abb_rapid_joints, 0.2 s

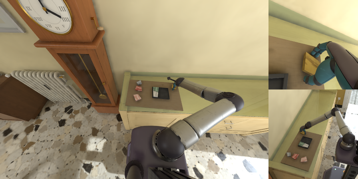R joints 58 79 55 83 64 -38 -105, 633 -252 31, 0 0 -100, 88 -48 0, 66, tips 15 6 124, 23 87 126, 6 87 125, -10 40 66, -21 39 59. Torso joints 847. Base. Camera 15 155 820, 58 3 -82, 5 -100 0
MoveAbsJ [58.4,79.1,55.1,83.1,63.9,-37.7,-104.6], vmax, fine, tool0;
g_MoveTo 66.3;
Set_thumb [15.0,6.0,124.3];
Set_index [23.5,87.3,125.6];
Set_middle [6.3,87.2,125.5];
Set_ring [-10.0,40.0,65.7];
Set_little [-21.1,39.4,59.3];
Set_torso [846.6];
Set_base [0.0,0.0,0.0];

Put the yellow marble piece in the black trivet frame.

g_MoveTo 56.6;
Set_thumb [15.0,12.0,124.3];
Set_index [23.5,83.3,125.6];
Set_middle [6.3,82.2,125.5];
Set_ring [-10.0,40.1,65.6];
Set_little [-21.5,39.6,58.8];
Set_base [0.0,-0.1,0.0];
